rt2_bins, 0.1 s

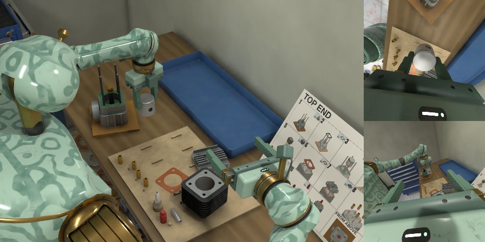R 423 -200 388, 24 97 -7, 97 -24 -9, 110. L 534 292 178, -1 0 -100, 100 3 -1, 53. Base. Camera -153 -722 1109, 49 60 -64, 77 -64 -1

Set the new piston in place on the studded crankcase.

0 128 128 128 128 128 128 0 126 140 142 128 128 118 146 128 128 128
